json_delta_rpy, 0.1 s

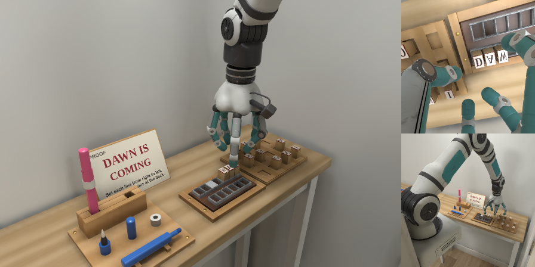R 628 -6 79, 1 0 -100, 82 58 1, 37, tips 0 -27 146, 69 -22 146, 16 21 147, -15 22 146, -70 -23 146. Base. Camera 118 361 420, 78 -43 -45, -47 -88 1

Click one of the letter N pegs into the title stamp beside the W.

{"arm": {"position": {"x": 7.7, "y": -11.9, "z": 0.3}, "index": {"index_x": -2.5, "index_y": 0.3, "index_z": 0.0}, "little": {"little_x": 3.5, "little_y": 1.1, "little_z": -0.1}}}
